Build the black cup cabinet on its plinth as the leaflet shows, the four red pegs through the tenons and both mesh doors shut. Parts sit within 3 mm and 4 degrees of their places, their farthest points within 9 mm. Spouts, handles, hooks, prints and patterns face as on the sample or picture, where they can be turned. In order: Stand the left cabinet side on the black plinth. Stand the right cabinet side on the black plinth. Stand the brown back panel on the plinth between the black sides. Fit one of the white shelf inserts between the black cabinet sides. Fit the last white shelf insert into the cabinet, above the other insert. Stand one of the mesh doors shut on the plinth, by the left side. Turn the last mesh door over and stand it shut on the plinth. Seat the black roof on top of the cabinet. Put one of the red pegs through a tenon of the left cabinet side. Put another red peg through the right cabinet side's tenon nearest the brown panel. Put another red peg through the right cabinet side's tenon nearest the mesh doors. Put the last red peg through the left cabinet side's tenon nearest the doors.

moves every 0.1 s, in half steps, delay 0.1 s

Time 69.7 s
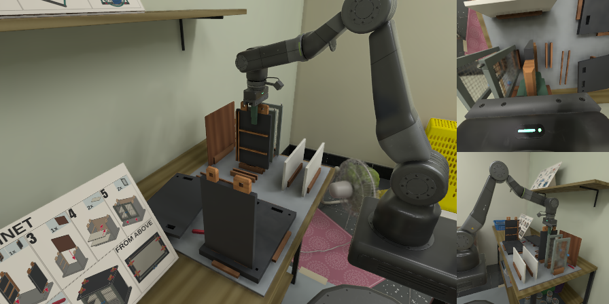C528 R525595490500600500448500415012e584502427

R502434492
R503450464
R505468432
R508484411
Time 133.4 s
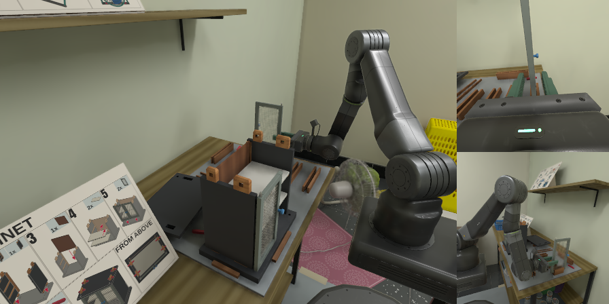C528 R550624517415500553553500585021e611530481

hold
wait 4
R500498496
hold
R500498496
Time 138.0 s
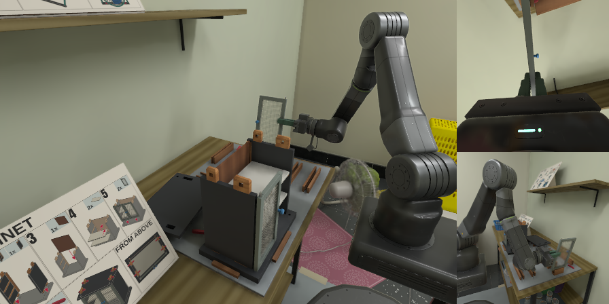C528 R552609521414500552449486415009e615518469

R487516476518500489500
R491516485510500493500
R495514491505500498500
hold
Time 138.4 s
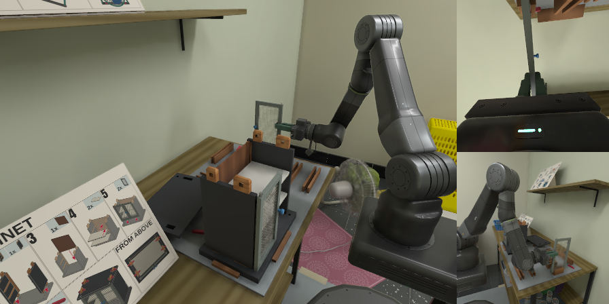C528 R550613517415500552448500415009e612520472

R500500496
hold
hold
R499500497500500500517
hold
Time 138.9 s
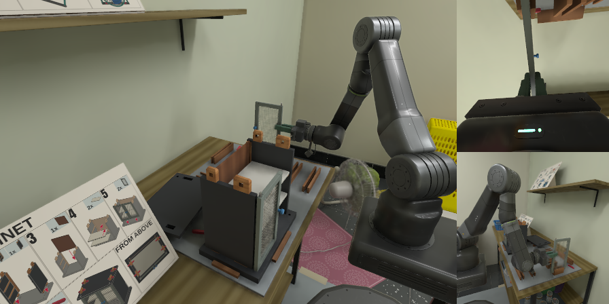C528 R550613517415500552448501415009e612521472

hold
hold
R503498497
R516498490
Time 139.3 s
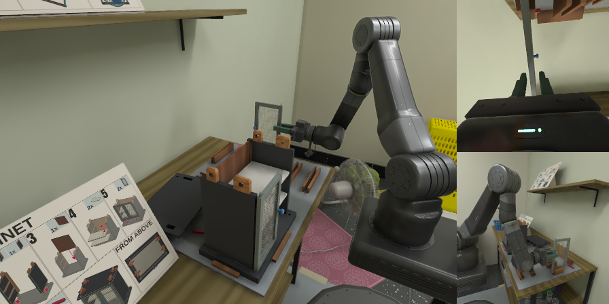C528 R550613517414500552448501414026e612521472

R529496480
R539496472
R542496471499500497508
R529490480493498490500
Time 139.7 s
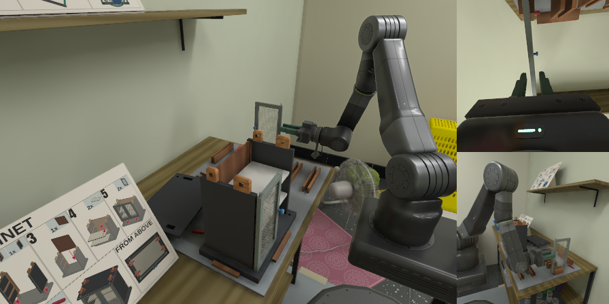C528 R558613512415501552448501415026e618519471

R513482491487498481500
R504472495484498473500
R502464496481498469500
R502460496481498469500
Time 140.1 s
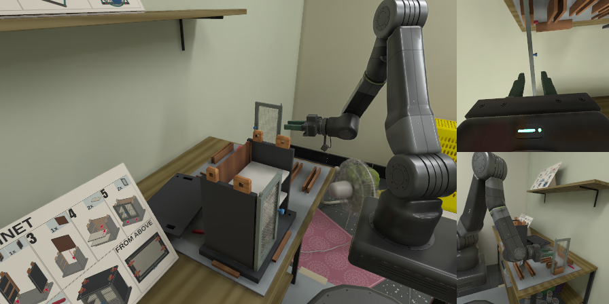C528 R560607511416523549450500414034e618505452

R501458498481498469500
R501458498479498468500
R501456498479500468500
R499456497482500467500
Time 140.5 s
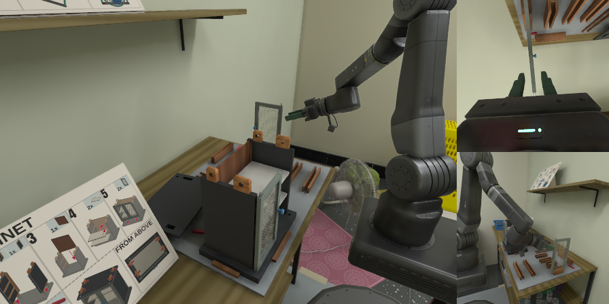C528 R560598511424549542451499413034e616495429

R499458497482500467500
R498458499481500469500
R495460502479500468500
R489462504480500467500
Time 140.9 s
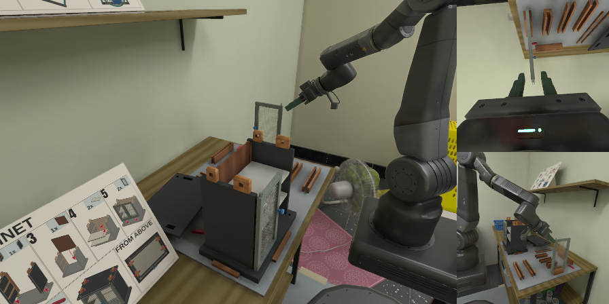C528 R559588511438571534451498413034e615492417

R483466508482502467500
R478472514482502467500
R473480516482502467500
R469486519482502467500
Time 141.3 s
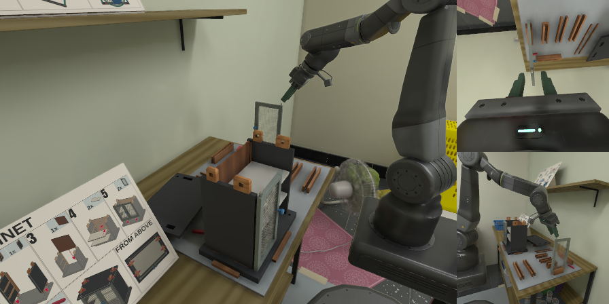C528 R555582513455586524450498413034e612493418

R467490520484502468500
R464492521484502468500
R465494519483500470500
R468496516483500470500
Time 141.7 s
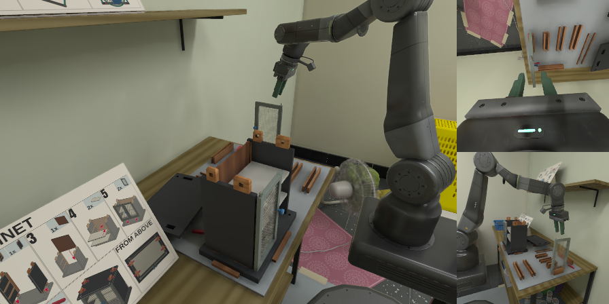C528 R546580519481598511449499414034e598499432

R474498514483502470500
R481504509487502476500
R489510504492500483500
R498506499497500492500
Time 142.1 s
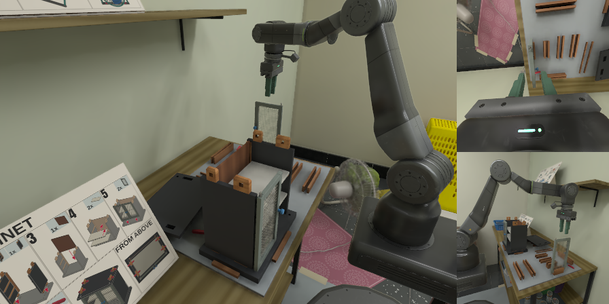C528 R542581521500600501448501415034e587506441

R501502498
hold
hold
R501516498
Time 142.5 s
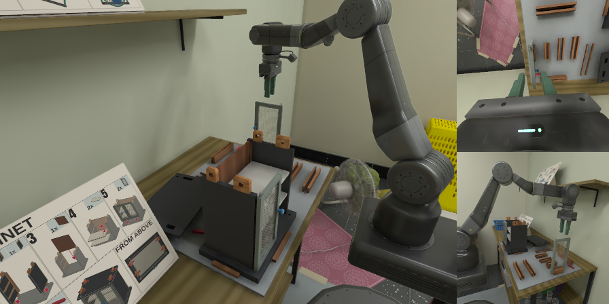C528 R542581521500600501448501415034e587507442

R503532499499500502500
R502546501
R501554498
R500548496
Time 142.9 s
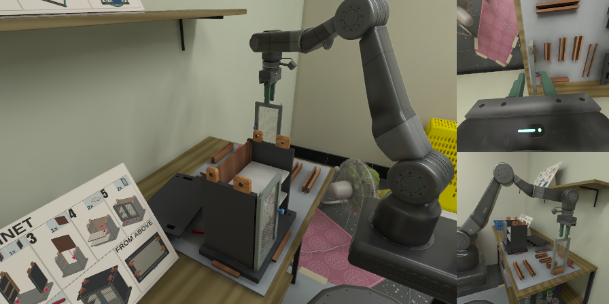C528 R542591522500600500448500415034e585508443

R500534496
R501518498
hold
hold
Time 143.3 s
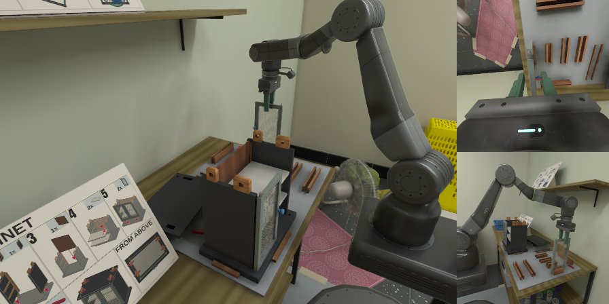C528 R542597522500600500448500415034e585509444

R502496496500500500466
hold
R501498498
hold
hold
